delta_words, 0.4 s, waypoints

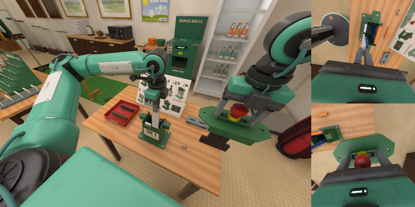R 238 245 206, 0 100 0, 90 0 -43, 80. L 2 333 336, 0 100 0, 43 0 90, 9. Base. Head 26 42. Camera 639, 0 67 74, 100 0 0

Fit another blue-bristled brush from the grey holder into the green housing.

R up 2 close 10 L left 2 down 84 away 2 tipaway 0 close 9 B500500500
